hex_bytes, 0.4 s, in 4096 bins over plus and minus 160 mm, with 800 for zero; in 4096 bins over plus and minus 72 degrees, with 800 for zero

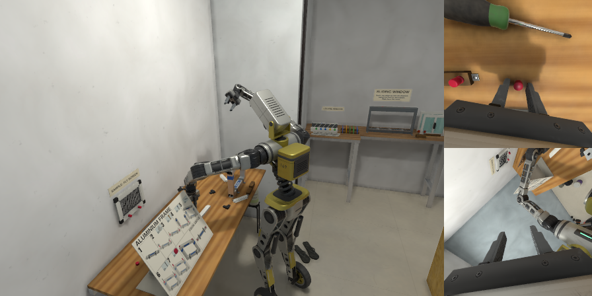R 17 428 1729, -35 34 -87, 57 82 9, 50. L -261 1046 1476, 0 100 0, 59 0 81, 34. Base. Camera 1061, -2 39 92, 100 6 0

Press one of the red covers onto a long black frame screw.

8008008008008008008B3800801804800800800FFF800800800
